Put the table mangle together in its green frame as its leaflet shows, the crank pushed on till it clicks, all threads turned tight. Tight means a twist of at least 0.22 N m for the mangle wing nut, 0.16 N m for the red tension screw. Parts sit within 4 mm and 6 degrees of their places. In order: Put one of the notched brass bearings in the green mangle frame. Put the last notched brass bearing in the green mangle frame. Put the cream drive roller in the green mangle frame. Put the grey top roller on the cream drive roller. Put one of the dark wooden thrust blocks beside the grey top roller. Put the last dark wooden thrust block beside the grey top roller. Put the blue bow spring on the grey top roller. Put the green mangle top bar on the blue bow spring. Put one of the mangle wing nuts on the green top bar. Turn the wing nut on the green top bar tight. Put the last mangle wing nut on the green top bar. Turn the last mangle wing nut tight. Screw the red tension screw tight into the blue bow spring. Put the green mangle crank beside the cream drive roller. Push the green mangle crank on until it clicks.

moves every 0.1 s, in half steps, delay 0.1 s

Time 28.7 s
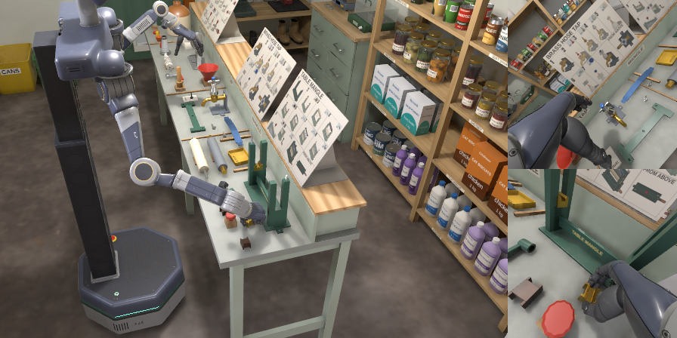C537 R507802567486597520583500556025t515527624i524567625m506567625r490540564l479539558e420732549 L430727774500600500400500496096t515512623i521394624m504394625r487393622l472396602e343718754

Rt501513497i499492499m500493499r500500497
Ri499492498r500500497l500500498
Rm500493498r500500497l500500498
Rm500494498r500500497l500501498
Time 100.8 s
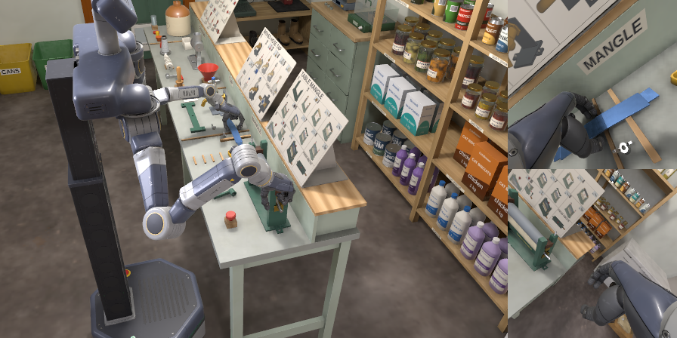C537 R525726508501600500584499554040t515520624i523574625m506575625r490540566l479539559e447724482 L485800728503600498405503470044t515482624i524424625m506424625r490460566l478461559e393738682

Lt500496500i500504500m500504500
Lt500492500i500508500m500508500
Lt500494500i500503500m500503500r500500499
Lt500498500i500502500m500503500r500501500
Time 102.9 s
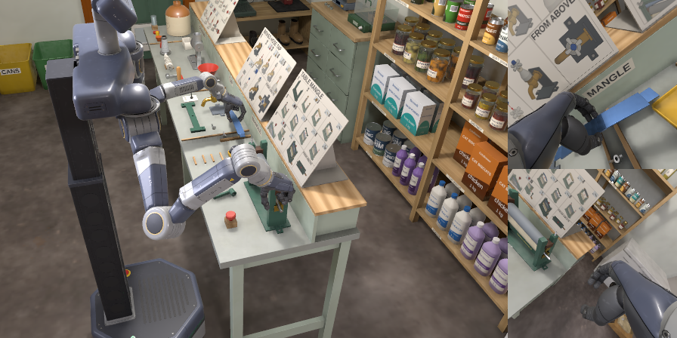C537 R525726508501600500584499554040t515520624i523574625m506575625r490540566l479539559e447724482 L488779714503600499405503470027t515474624i523433625m506432625r490459557l478458551e390739680

L525416409e520494510
L525418409e531490515
L526420406r500499499e540486518
L528424403501500502500e552482520
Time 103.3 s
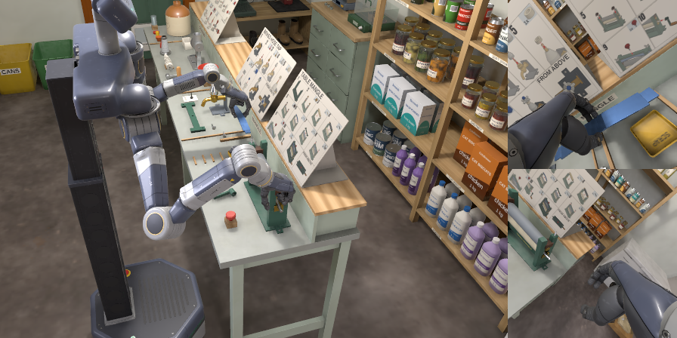C537 R525726508500600500584499554040t515520624i523574625m506575625r490540566l479539559e447724482 L494761694503600499405502470027t515474624i523433625m506432625r490458556l478458551e394738681

L527428402e562476521
L527430402e571472520
L529434401e581468514
L529438396e589464505
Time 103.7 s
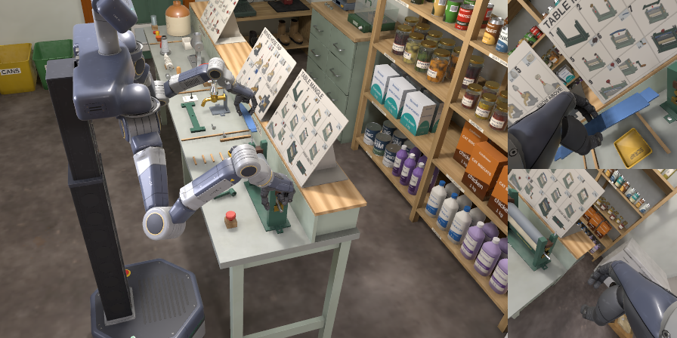C537 R525726508501600500584499554040t515520624i523574625m506575625r490540566l479539559e447724482 L501746673502600499405502470027t515474624i523433625m506432625r490457556l478458551e406734685

L528442393e595462494
L530450392501500502500e598460483
L531456389e598458470
L532466387e593462457
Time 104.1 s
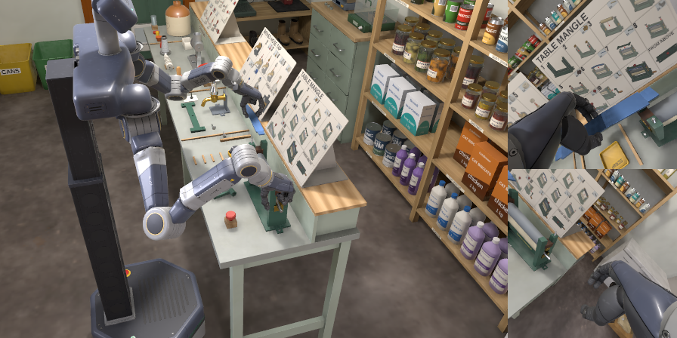C537 R525726508501600500584499554040t515520624i523574625m506575625r490540566l479539559e447724482 L508735649501600500405501470027t515474624i523432625m506432625r490457556l478458551e427726684

L532476385e587466446
L531490383e577470435
L532504385500500500500e564476429
L529522390e551484427
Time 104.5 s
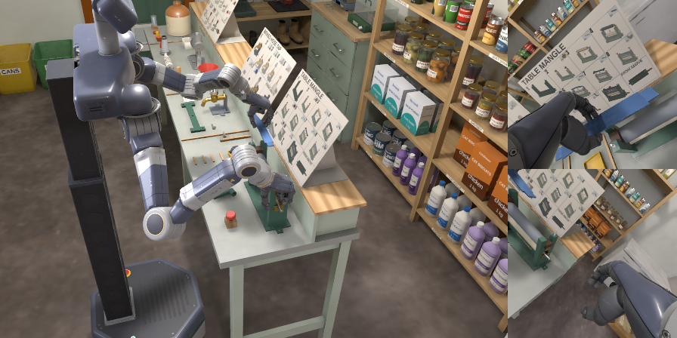C537 R525726508500600500584499554040t515520624i523574625m506575625r490540566l479539559e447724482 L516731623501600500405501470027t515474624i523433625m506432625r490457556l478458551e446718672

L526538398e537492430
L522546416
L516544437500500500500
L511536458
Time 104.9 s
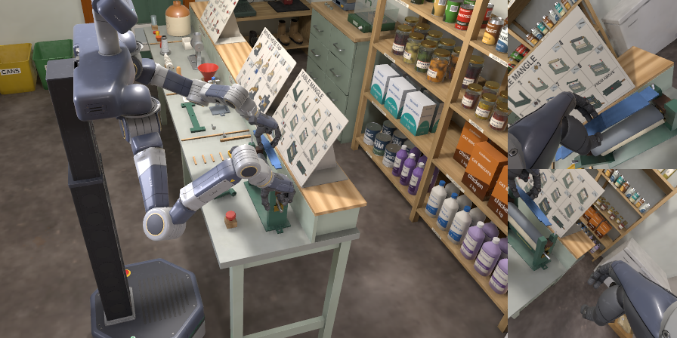C537 R525726508500600500584499554040t515520624i523574625m506575625r490540566l479539559e447724482 L522740602500600500405500469027t515474624i523432625m506432625r490457556l478458551e455716657

L506522475
L500510489
L497500497
hold
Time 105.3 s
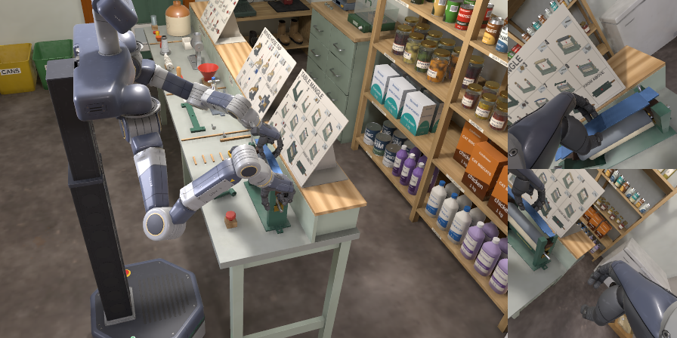C537 R525726508500600500584499554040t515520624i523574625m506575625r490540566l479539559e447724482 L523745596500600500405500469027t515474624i523432625m506432625r490457556l478458551e456717651

hold
hold
hold
L497496503
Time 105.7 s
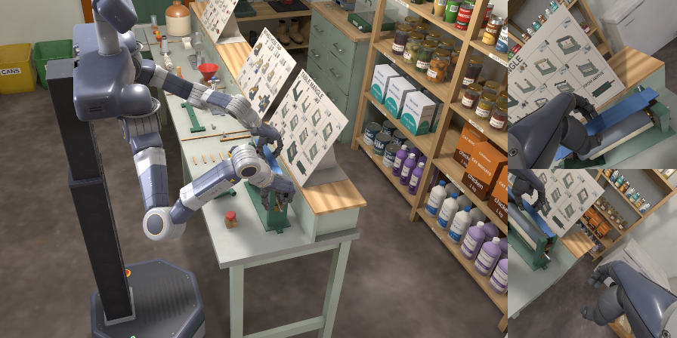C537 R525726508500600500584499554040t515520624i523574625m506575625r490540566l479539559e447724482 L523745596500600500405500469027t515474624i523432625m506432625r490457556l478458551e456717651

L496496506
L495496504
hold
hold
L496498501
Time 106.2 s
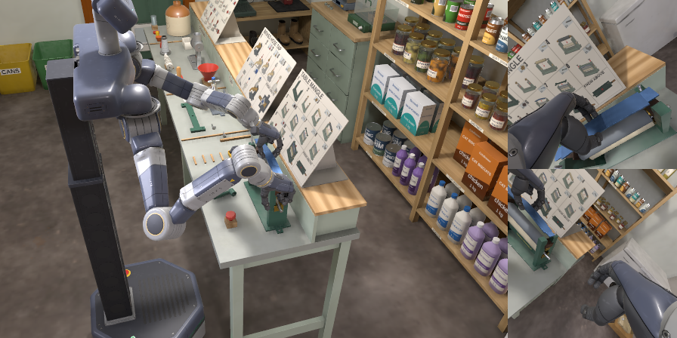C537 R525726508500600500584499554040t515520624i523574625m506575625r490540566l479539559e447724482 L523745597500600500405500469027t515474624i523432625m506432625r490457556l478458551e455717652

L496502499501502497500
L496504499503504497500
L496506499
L496506501500500500500
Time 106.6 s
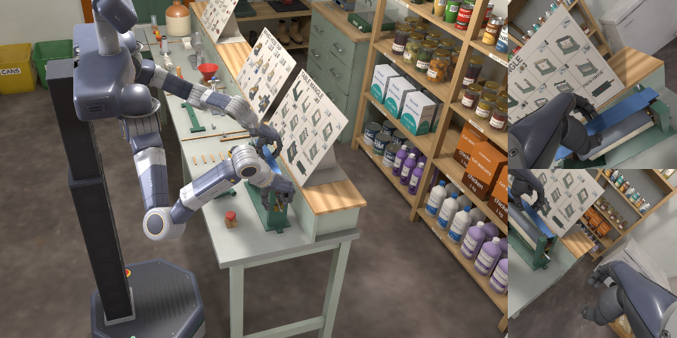C537 R525726508500600500584499554040t515520624i523574625m506575625r490540566l479539559e447724482 L523746596501600501404501471027t515474624i523432625m506432625r490457556l478458551e455717652

L496508501t503482495m499509496
L496506501
L496506501
L497504503
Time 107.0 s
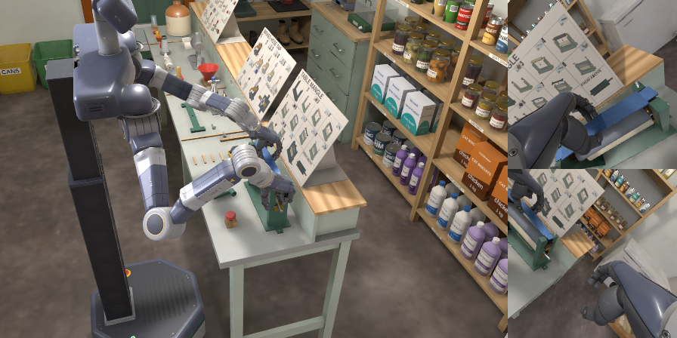C537 R525726508500600500584499554040t515520624i523574625m506575625r490540566l479539559e447724482 L523748596501600501404501471027t516474624i523433625m506433625r490457556l478458551e454718652

hold
hold
hold
L497508499501502502500
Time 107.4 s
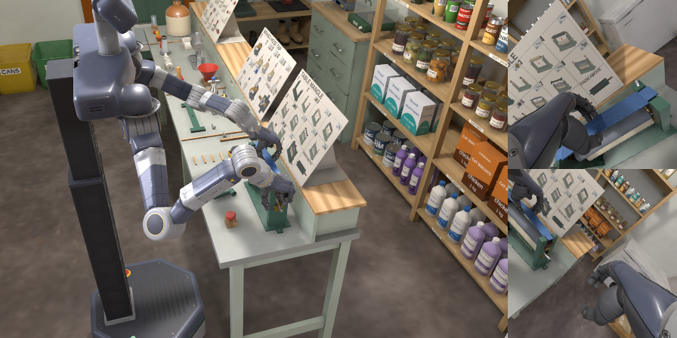C537 R525726508500600500584499554040t515520624i523574625m506575625r490540566l479539559e447724482 L523749597501600501404501471027t516475624i523433625m506433625r490457556l478458551e454719652

L497518499501502504500
L498520501
L498514501
L496504501
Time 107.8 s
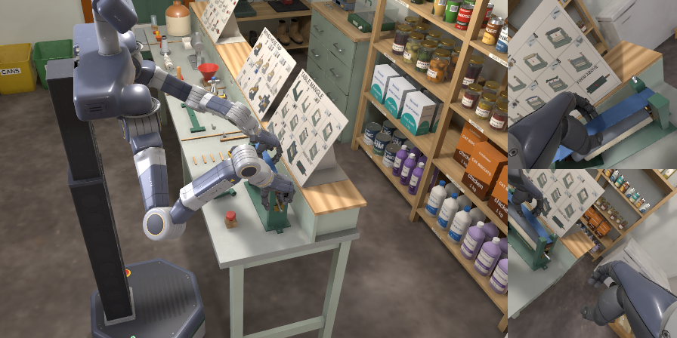C537 R525726508500600500584499554040t515520624i523574625m506575625r490540566l479539559e447724482 L523753596499600502404500472027t516475624i523432625m506433625r490457556l478458551e454720651

hold
hold
L498498501t500486497i500507498m500506498
Lt500495499i500502499m500502499e505492502
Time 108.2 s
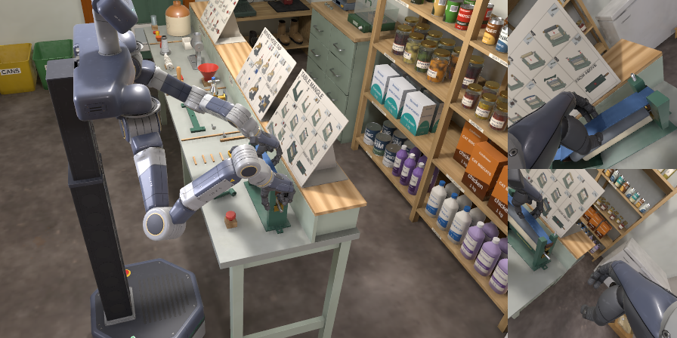C537 R525726508500600500584499554040t515520624i523574625m506575625r490540566l479539559e447724482 L523754596499600502404500472027t516475624i523433625m506433625r490457556l478458551e453720651

Lt500501500i500499500m500499500
L496494501500502500500t500502500i500498500m500498500
Lt500503500i500497500m500497500
Lt500504500i500496500m500496500
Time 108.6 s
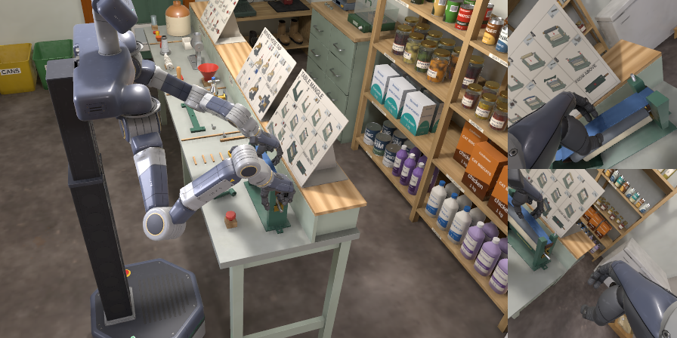C537 R525726508501600500584499554040t515520624i523574625m506575625r490540566l479539559e447724482 L523753596499600502404500473031t516477624i524430625m506431625r490457556l478458551e454719652

Lt500506500i500494500m500493500r500500503l501502503
Li500495500r500501504l500501503
Lr500502507l501502505
Lr500501504l500501503
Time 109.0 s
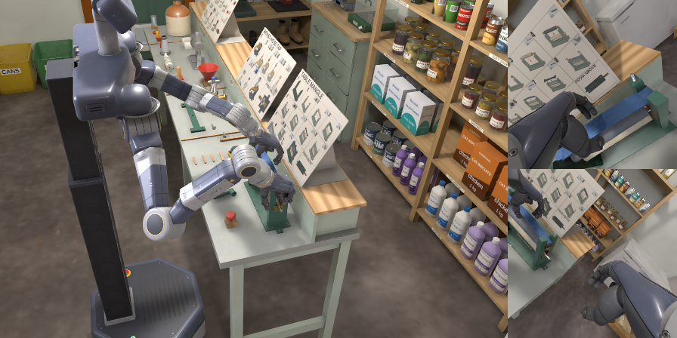C537 R525726508500600500584499554040t515520624i523574625m506575625r490540566l479539559e447724482 L523754596499600502404500473043t515482624i524424625m506424625r490458559l478459554e454719652

Li500499500m501499500r500500504
Lr500500502l500500502
Lr500500502
Lr500500502
Ll500500502
L498496501r500501501
L498474501
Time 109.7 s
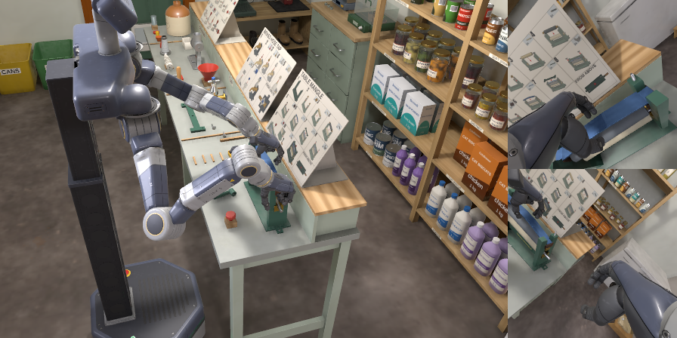C537 R525726508501600500584499554040t515520624i523574625m506575625r490540566l479539559e447724482 L523754596499600502404500473045t515483624i524423625m507423625r490459565l478460558e454719652

L494452506
L481446530
L467452558500498500500t500499500
L451466585t499500500m500501500e469512564
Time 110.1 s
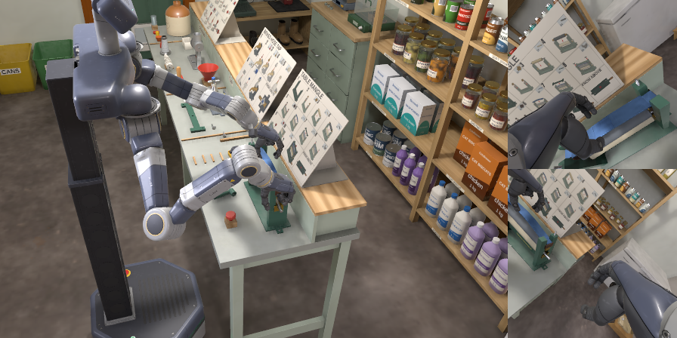C537 R525726508500600500584499554040t515520624i523574625m506575625r490540566l479539559e447724482 L522746599499600502404500473045t515483624i524423625m507423625r490460566l478460559e454718654

L440478601e451522579
L436488609e436528577
L436496609e425532571
L436502609e414532564
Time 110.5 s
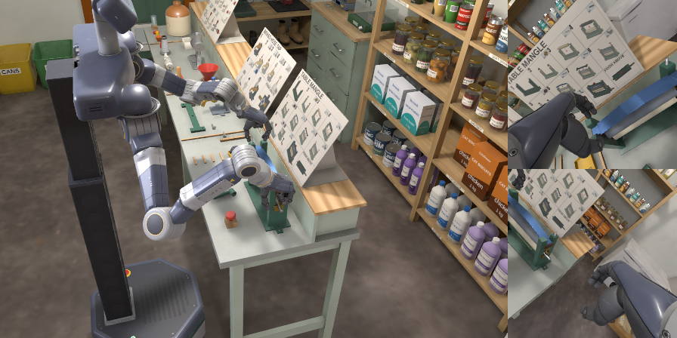C537 R525726508500600500584499554040t515520624i523574625m506575625r490540566l479539559e447724482 L510740619500600502404500472044t515483624i524423625m507424625r490460566l478460559e444722670

L438506608e405532556
L438510608500498500500e398532546
L436514607e391532534
L436516607e386530521
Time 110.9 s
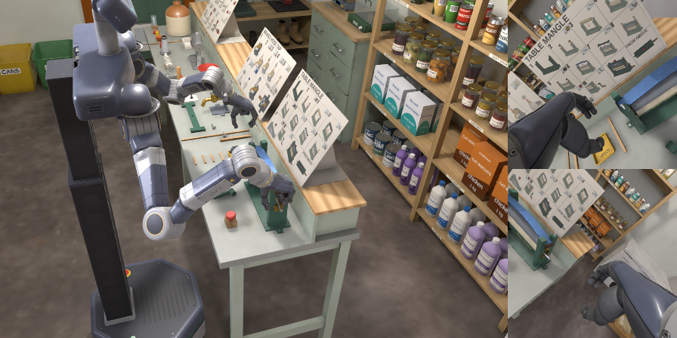C537 R525726508500600500584499554040t515520624i523574625m506575625r490540566l479539559e447724482 L497741643500600502404500471044t515483624i524423625m507424625r490460566l478460559e423730682

L438520607e386526506
L440524606e389524492
L440526606e396522481
L440530606e405518472
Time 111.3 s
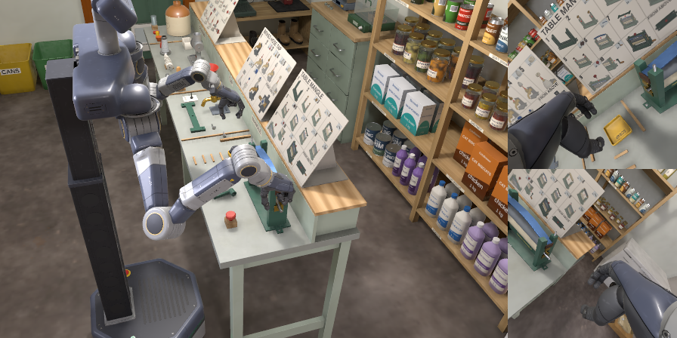C537 R525726508501600500584499554040t515520624i523574625m506575625r490540566l479539559e447724482 L484746667500600501404500471044t515483624i524423625m507424625r490460566l478460559e397736684

L440532606e417512468
L440534606e428506470
L439538604500498500500e440502474
L440540601
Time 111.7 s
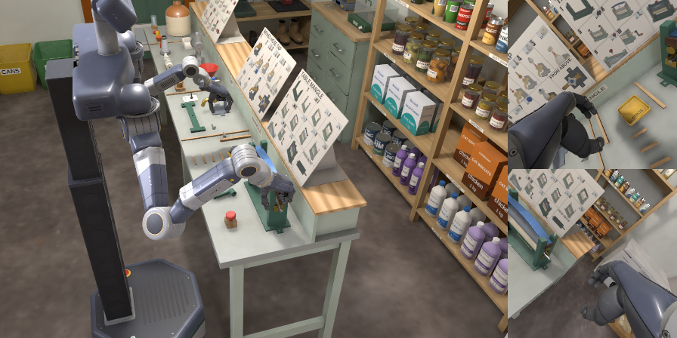C537 R525726508501600500584499554040t515520624i523574625m506575625r490540566l479539559e447724482 L471753690500600501404500471044t515483624i524423625m507424625r490460566l478460559e378739677

L442542601
L442546601500500500500
L442548601e493506486
L443550598e522520478
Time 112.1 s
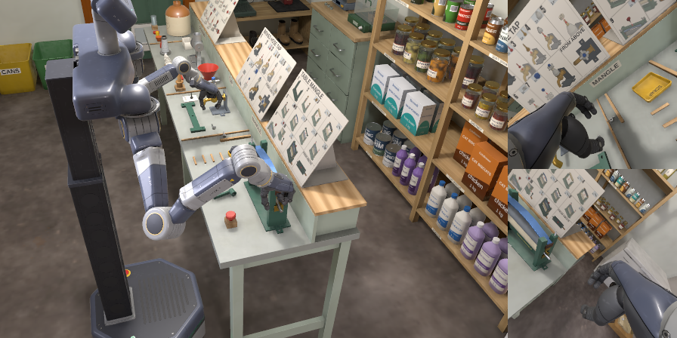C537 R525726508501600500584499554040t515520624i523574625m506575625r490540566l479539559e447724482 L458763712500600501404500471044t515483624i524423625m507424625r490460566l478460559e369739673

L444554596e538522480
L445560591e540514494
L446564589500498500500e524500515
L448566588
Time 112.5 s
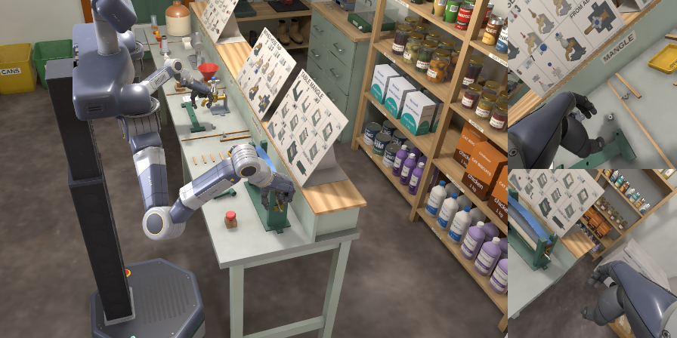C537 R525726508501600500584499554040t515520624i523574625m506575625r490540566l479539559e447724482 L446775734500600500404500470044t515483624i524423625m507424625r490460566l478460559e375743670

L451562585
L457556572
L467548556
L477534538
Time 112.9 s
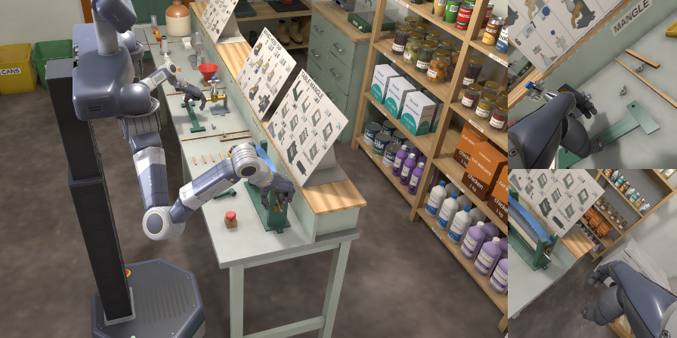C537 R525726508501600500584499554040t515520624i523574625m506575625r490540566l479539559e447724482 L436789752500600500405500470044t515483624i524423625m507424625r490460566l478460559e377738678

L485520524
L491508512
hold
hold
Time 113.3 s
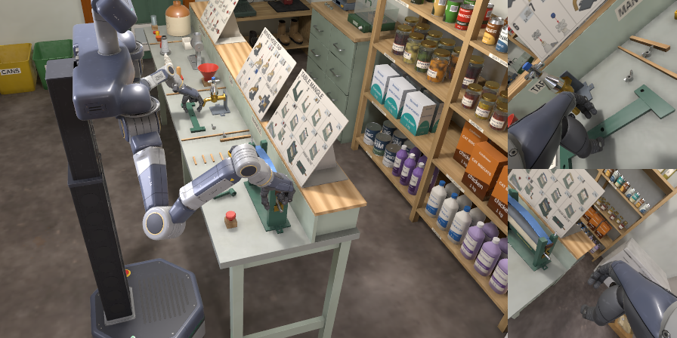C537 R525726508501600500584499554040t515520624i523574625m506575625r490540566l479539559e447724482 L432795758500600500405500470044t515483624i524423625m507424625r490460566l478460559e378736683

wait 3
L499500498
hold
L499500498
hold
hold
L497520499
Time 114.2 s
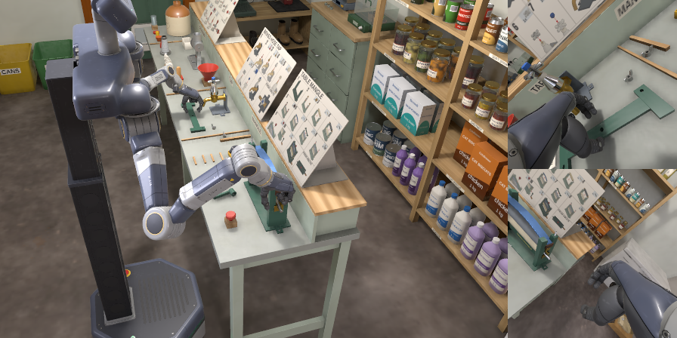C537 R525726508501600500584499554040t515520624i523574625m506575625r490540566l479539559e447724482 L433795758500600500405500470044t515483624i524423625m507424625r490460566l478460559e378736682

L497538497498502501500
L499538498
L498528501
L497516499
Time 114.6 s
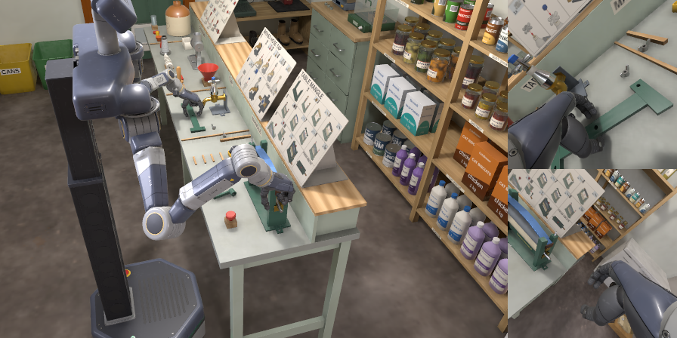C537 R525726508501600500584499554040t515520624i523574625m506575625r490540566l479539559e447724482 L433801758500600499404499471044t515483624i524423625m507424625r490460566l478460559e380736683

hold
hold
Lt501496500i500504500m500503500
Lt501488500i500511500m500511500
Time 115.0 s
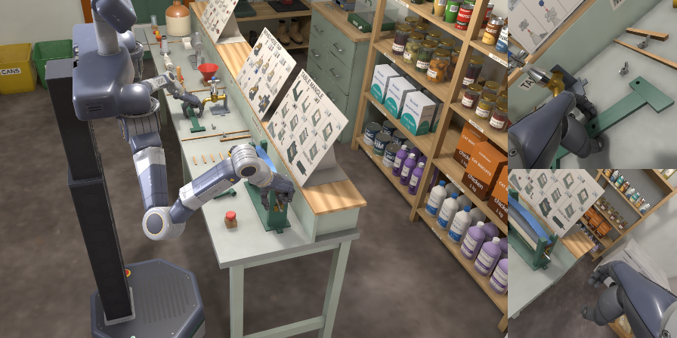C537 R525726508501600500584499554040t515520624i523574625m506575625r490540566l479539559e447724482 L432803758500600500404500470044t514483624i524423625m507424625r490460566l478460559e381736683

Li500511500m500511500
Lt500489500i500511500m500511500
Lt500494500i500502500m499500500
Lt501489497i499505499m499505498r500500499l501500499
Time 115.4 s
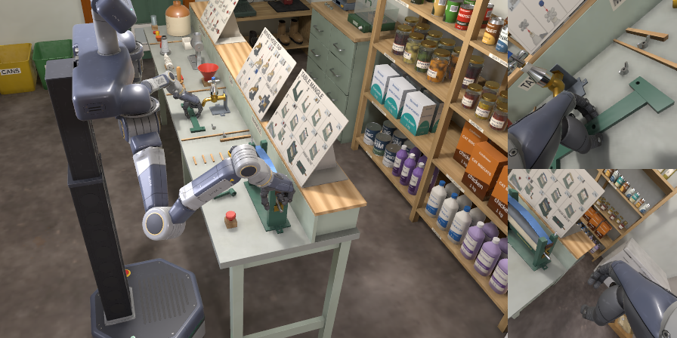C537 R525726508501600500584499554040t515520624i523574625m506575625r490540566l479539559e447724482 L432803758500600500404500470027t515475625i524434626m507434626r490460566l478460559e381736683

Lt502475491i498510496m499511495r500500497l501500498
Lt504466486i498516494m499516493l501500497
Lr500500497
Lt504467487i498518495m500517493r500500497l501500498
Lr500500497l500500498
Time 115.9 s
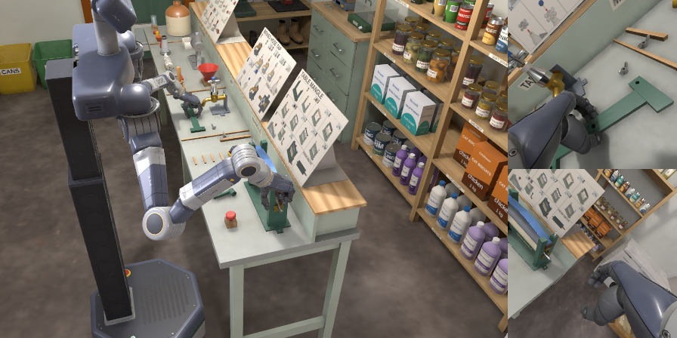C537 R525726508501600500584499554040t515520624i523574625m506575625r490540566l479539559e447724482 L432803758500600499404499470024t515473624i524434625m506434625r490460563l479460557e381736683

Lr500500497l500500498
hold
Lt503466486i497517494r500499497l500499498
Le486490507
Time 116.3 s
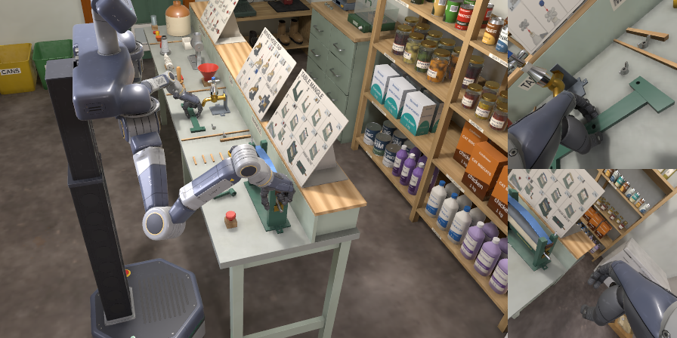C537 R525726508501600500584499554040t515520624i523574625m506575625r490540566l479539559e447724482 L432803758500600500405500470024t515473624i524435625m507434625r490460559l479460554e381736683

Le473482514
L498500501r500499499l500499498e474478516
Le476478517
Le476476517
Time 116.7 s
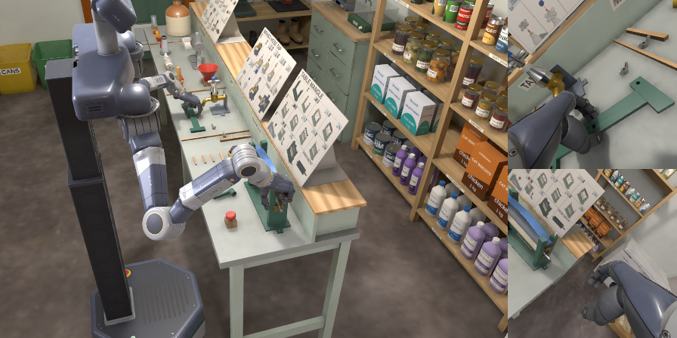C537 R525726508501600500584499554040t515520624i523574625m506575625r490540566l479539559e447724482 L432803758500600499404500470024t515473624i524435625m507434625r490459557l478459552e376733686

Lr499499499e479474518
Le481472519
Le483472519
Le486470520
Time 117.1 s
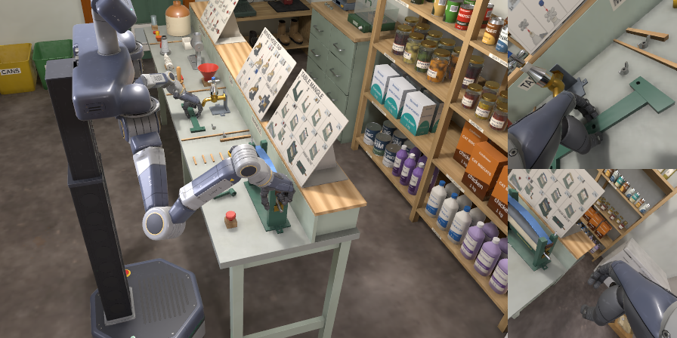C537 R525726508501600500584499554040t515520624i523574625m506575625r490540566l479539559e447724482 L432803758500600499404500470024t515473624i524435625m507434625r490458556l478458551e372727690

Le488470521
Le492470520
L497502499e495476515
hold
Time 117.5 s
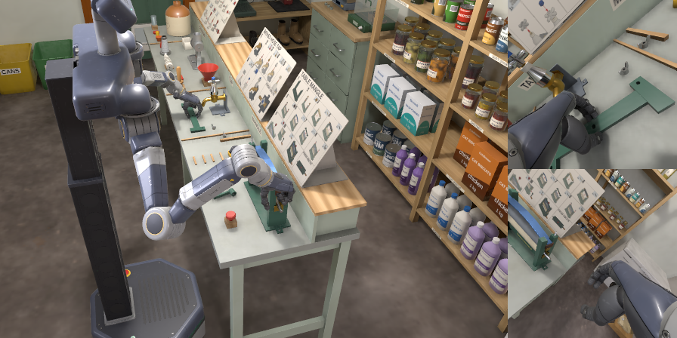C537 R525726508501600500584499554040t515520624i523574625m506575625r490540566l479539559e447724482 L432803758500600500404500470024t515473624i524435625m507434625r490458556l478458551e369721694

hold
hold
Le504510492
Le507524485
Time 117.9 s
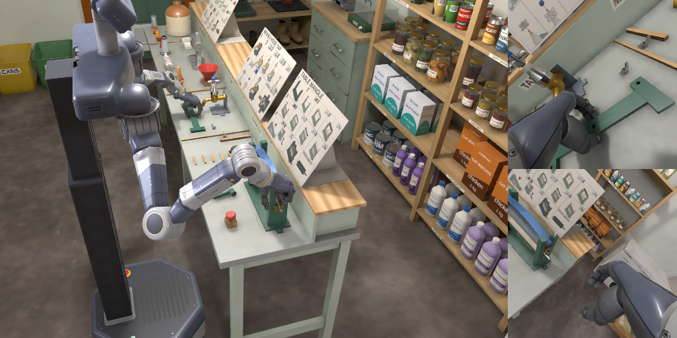C537 R525726508501600500584499554040t515520624i523574625m506575625r490540566l479539559e447724482 L432803758500600500405500470024t515473624i524435625m507434625r490458556l478458551e369719695

Le510532480
Le514532478
Le516532480
Le518530479
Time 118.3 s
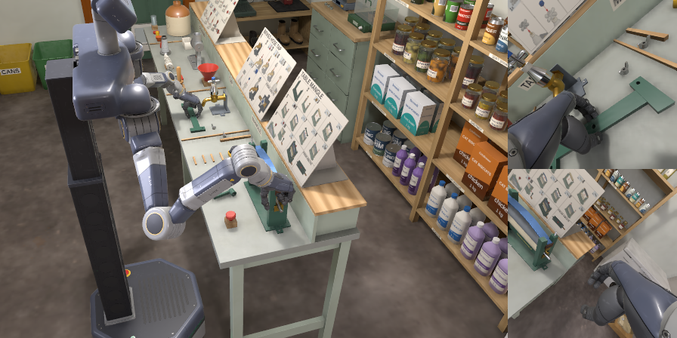C537 R525726508501600500584499554040t515520624i523574625m506575625r490540566l479539559e447724482 L432803758500600500404500470024t515473624i524435625m507434625r490458556l478458551e370725691

L500500500e522528479
Le525526481
Le525524481
Le526522483
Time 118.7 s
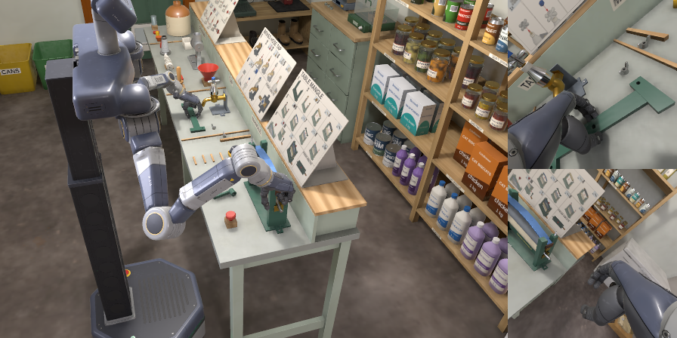C537 R525726508501600500584499554040t515520624i523574625m506575625r490540566l479539559e447724482 L432803758500600499405500470024t515473624i524435625m507434625r490458556l478458551e375731687

Le526520484
Le529518486
Le529516486
Le530514488
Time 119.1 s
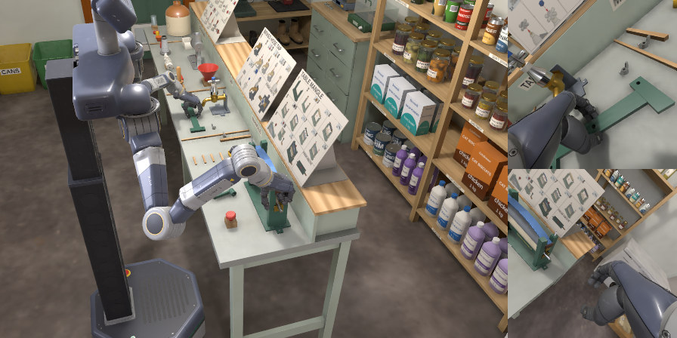C537 R525726508501600500584499554040t515520624i523574625m506575625r490540566l479539559e447724482 L432803758500600499404500470024t515473624i524435625m507434625r490458556l478458551e380736683

Le532514489
Le532512489
Le531508491
Le532506493
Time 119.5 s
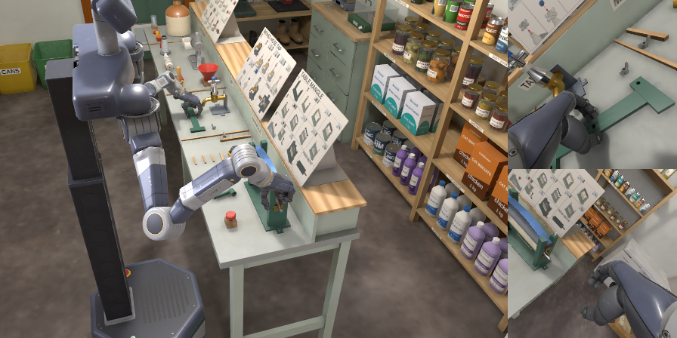C537 R525726508501600500584499554040t515520624i523574625m506575625r490540566l479539559e447724482 L433803758500600500404500470024t515473624i524435625m507434625r490458556l478458551e387739681

Le533504493
L497500499e532504493
Le532502495
Le533500497
